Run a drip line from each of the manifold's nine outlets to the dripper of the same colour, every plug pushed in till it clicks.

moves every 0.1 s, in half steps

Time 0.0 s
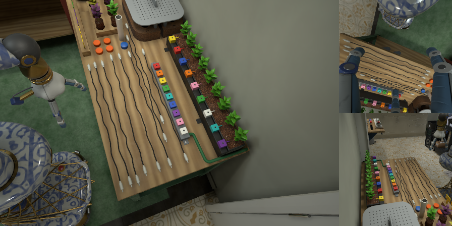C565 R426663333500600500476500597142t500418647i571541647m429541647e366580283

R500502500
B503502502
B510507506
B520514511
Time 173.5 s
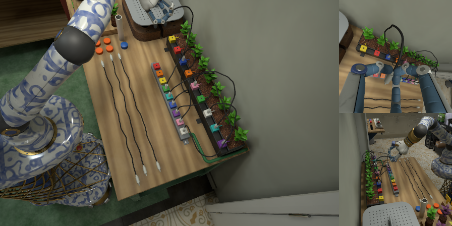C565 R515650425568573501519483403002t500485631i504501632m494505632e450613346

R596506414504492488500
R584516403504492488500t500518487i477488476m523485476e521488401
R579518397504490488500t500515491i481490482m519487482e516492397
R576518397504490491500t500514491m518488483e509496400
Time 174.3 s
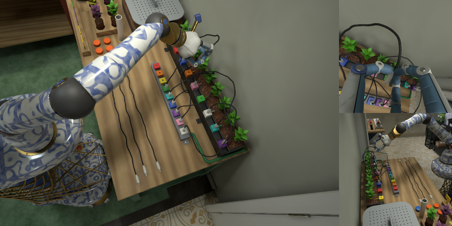C565 R552656383577562517531487406002t500485632i504502632m494505632e456613306

R561568424510488490500t500516490i480489481m520487481e515542426
R548596446510486490500m519487481e521556438
R530616470512486487500t500517489i479489479m521486479e525568446
R514624491514484485500t500518487i477487475m523485476e530584450
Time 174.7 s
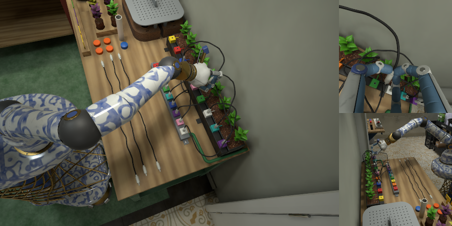C565 R563674371579554529540492409002t500485632i504502632m494505632e461625293

R504608501514484485500t500520485i475486472m524484472e526598447
R503582502514484485500e520604450
R502554501512486484500e507592453
R501536498511488486500
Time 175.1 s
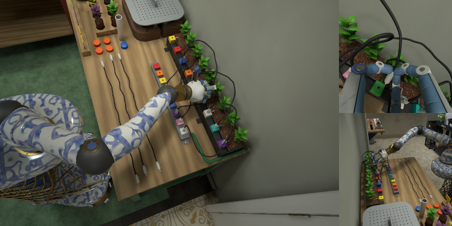C565 R564693372580542543549495413002t500485632i504501632m494505632e465646282

R501518498
R500506500502498497500
hold
hold
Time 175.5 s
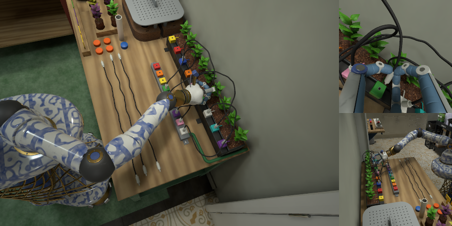C565 R564695372580537547552496415002t500485632i504501632m494505632e465653279

hold
R497510498505502504500
R494518495511504506500
R492520494512506507500
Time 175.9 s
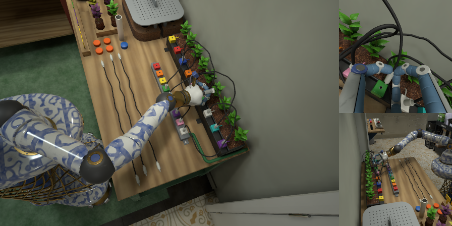C565 R563696371580537547551500414002t500485632i504501632m494505632e465655278

R491520496511506506500
R494516498508504503500
R498514499
R500512500
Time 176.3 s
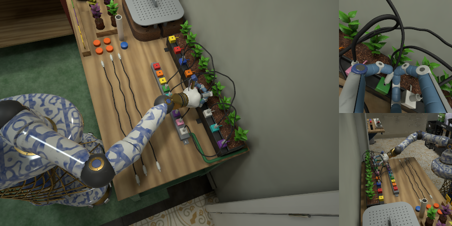C565 R562699370580537547548507412002t500485632i504501632m494505632e465660277

R500512500
R497508498
R491504496
R489504494
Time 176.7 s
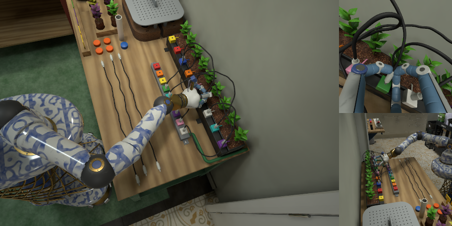C565 R562700370580537547548507412002t500485632i504501632m494505632e465661276

R489504494
R489506494
R489506494
hold
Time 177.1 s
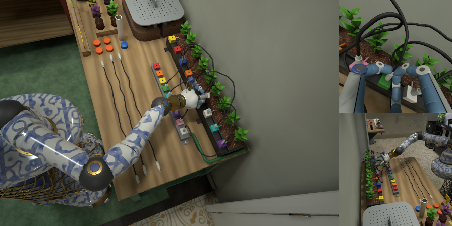C565 R560701369580537547548507412002t500485632i504501632m495505632e464661274

R497506498
Rt500520485m524484472
hold
hold
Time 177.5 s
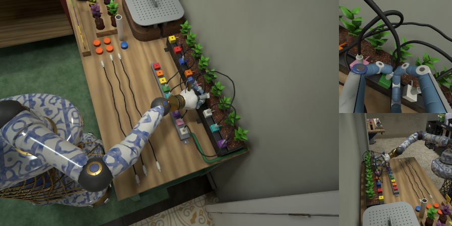C565 R559701369580537547548507413002t500485632i504501632m495505632e463661274

R498512499
R498520499
R500522500
R501526498m523484473
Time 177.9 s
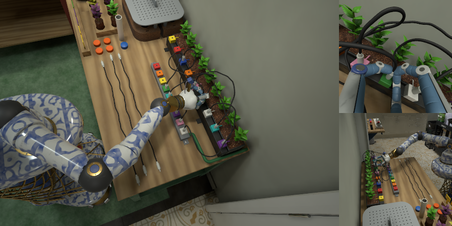C565 R559702369580537547548507413001t500485632i504501632m497505632e463662274

R501528498
R500524500
R500526500
R500524500
